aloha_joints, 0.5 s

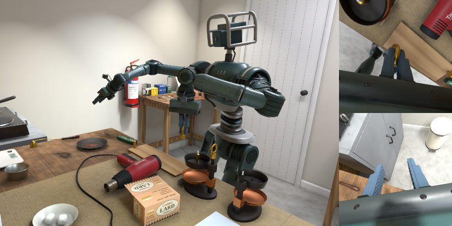R joints 99 46 -109 81 -131 76 93, 635 -411 1071, 49 -56 -67, -75 -66 1, 45. L joints 84 56 -72 101 -90 104 84, 462 284 1091, 0 0 -100, 64 -77 0, 7. Torso joints 464. Base. Camera 947 1052 1394, -46 -85 -25, -88 47 5
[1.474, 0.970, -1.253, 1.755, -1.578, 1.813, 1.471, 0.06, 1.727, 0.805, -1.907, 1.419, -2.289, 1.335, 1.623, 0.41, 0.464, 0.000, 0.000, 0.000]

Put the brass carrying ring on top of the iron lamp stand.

[1.567, 1.180, -1.177, 1.585, -1.568, 1.970, 1.281, 0.00, 1.725, 0.805, -1.908, 1.418, -2.290, 1.334, 1.624, 0.41, 0.464, 0.000, 0.000, 0.000]
